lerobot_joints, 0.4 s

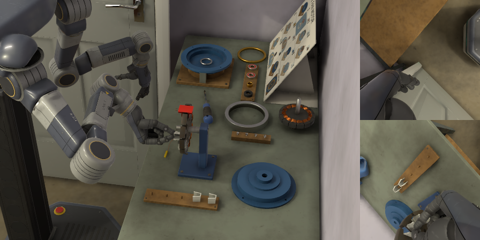R joints 30 63 -107 123 8 -104 -100, 455 -105 965, 100 2 -5, -5 -26 -96, 0, tips 15 38 123, 17 52 124, 6 43 74, -10 40 66, -21 39 59. L joints -42 -16 75 102 4 -101 -40, 187 423 743, -71 19 -68, -69 1 72, 96, tips 15 12 123, 21 -106 124, 4 -106 125, -12 -107 122, -28 -104 102. Torso joints 574. Base. Camera 719 -1451 2082, -14 78 -61, 99 17 0
{"right_j1.pos": 30.2, "right_j2.pos": 63.2, "right_j3.pos": -107.2, "right_j4.pos": 122.6, "right_j5.pos": 8.1, "right_j6.pos": -103.5, "right_j7.pos": -99.9, "right_grip.pos": 0, "right_thumb_x.pos": 14.7, "right_thumb_y.pos": 38.4, "right_thumb_z.pos": 123.4, "right_index_x.pos": 16.8, "right_index_y.pos": 51.8, "right_index_z.pos": 123.5, "right_middle_x.pos": 6.4, "right_middle_y.pos": 43.3, "right_middle_z.pos": 74.3, "right_ring_x.pos": -10.0, "right_ring_y.pos": 40.2, "right_ring_z.pos": 65.9, "right_little_x.pos": -21.5, "right_little_y.pos": 38.9, "right_little_z.pos": 59.4, "left_j1.pos": -41.8, "left_j2.pos": -16.0, "left_j3.pos": 75.1, "left_j4.pos": 102.3, "left_j5.pos": 3.6, "left_j6.pos": -100.9, "left_j7.pos": -40.0, "left_grip.pos": 100, "left_thumb_x.pos": 15.1, "left_thumb_y.pos": 12.0, "left_thumb_z.pos": 123.1, "left_index_x.pos": 21.1, "left_index_y.pos": -105.7, "left_index_z.pos": 124.2, "left_middle_x.pos": 4.0, "left_middle_y.pos": -106.2, "left_middle_z.pos": 125.3, "left_ring_x.pos": -12.5, "left_ring_y.pos": -106.9, "left_ring_z.pos": 121.5, "left_little_x.pos": -28.1, "left_little_y.pos": -104.4, "left_little_z.pos": 102.2, "t1.pos": 574.4, "forward.pos": 0.0, "left.pos": 0.0, "turn_left.pos": 0.0}

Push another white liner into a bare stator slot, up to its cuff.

{"right_j1.pos": 31.1, "right_j2.pos": 64.0, "right_j3.pos": -106.2, "right_j4.pos": 120.0, "right_j5.pos": 9.1, "right_j6.pos": -100.2, "right_j7.pos": -101.2, "right_grip.pos": 12, "right_thumb_x.pos": 15.7, "right_thumb_y.pos": 29.1, "right_thumb_z.pos": 126.2, "right_index_x.pos": 14.4, "right_index_y.pos": 68.1, "right_index_z.pos": 127.5, "right_middle_x.pos": 6.3, "right_middle_y.pos": 43.3, "right_middle_z.pos": 74.6, "right_ring_x.pos": -10.0, "right_ring_y.pos": 40.2, "right_ring_z.pos": 66.1, "right_little_x.pos": -21.2, "right_little_y.pos": 38.9, "right_little_z.pos": 59.8, "left_j1.pos": -42.6, "left_j2.pos": -15.6, "left_j3.pos": 75.9, "left_j4.pos": 102.0, "left_j5.pos": 3.2, "left_j6.pos": -101.0, "left_j7.pos": -40.1, "left_grip.pos": 100, "left_thumb_x.pos": 15.1, "left_thumb_y.pos": 12.0, "left_thumb_z.pos": 123.1, "left_index_x.pos": 21.1, "left_index_y.pos": -105.7, "left_index_z.pos": 124.2, "left_middle_x.pos": 4.0, "left_middle_y.pos": -106.2, "left_middle_z.pos": 125.3, "left_ring_x.pos": -12.5, "left_ring_y.pos": -106.9, "left_ring_z.pos": 121.5, "left_little_x.pos": -28.1, "left_little_y.pos": -104.4, "left_little_z.pos": 102.2, "t1.pos": 574.2, "forward.pos": -0.1, "left.pos": 0.0, "turn_left.pos": 0.0}
